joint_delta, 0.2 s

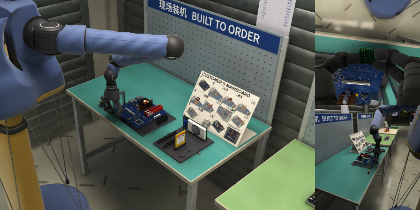R joints 85 45 -125 134 -63 -29 85, 429 -220 41, 0 1 -100, 3 100 1, 28, tips 0 -28 159, 15 23 160, -15 23 160. Torso joints 842. Base. Camera -778 -1670 1309, 62 56 -54, 67 -74 1

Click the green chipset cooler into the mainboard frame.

R513576501477509524419485t500508497i500492497m500493497 B500500500
